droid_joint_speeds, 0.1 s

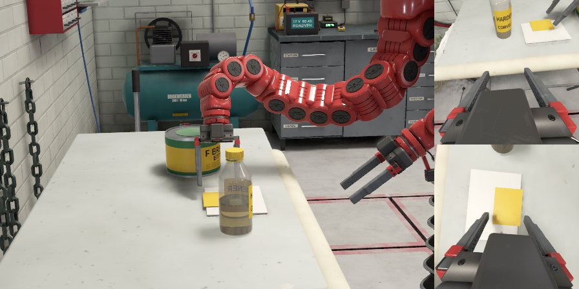R joints 12 17 29 17 73 -39 -63, 591 -406 968, 32 32 -89, 70 -71 0, 80. L joints -9 6 33 37 74 -24 22, 550 -60 1007, 54 -57 -62, -72 -70 1, 80. Torso joints 714. Camera 1770 685 1501, -71 -66 -26, -67 74 -2

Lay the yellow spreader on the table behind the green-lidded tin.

[0.01, 0.00, 0.00, 0.00, 0.00, 0.00, 0.01, 0.00, 0.00, 0.01, 0.01, 0.00, 0.02, 0.00, 0.02, 0.00, -0.005]
